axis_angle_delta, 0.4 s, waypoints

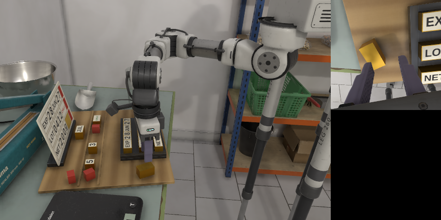R 620 112 70, -1 0 -100, 10 -99 0, 38. Base. Camera 669 707 521, -14 -87 -47, -99 14 3

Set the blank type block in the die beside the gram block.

position: 0.5 1.8 -0.2; rotation: 0.05 -0.02 1.00 13.2
base: 0.0 0.0 0.0
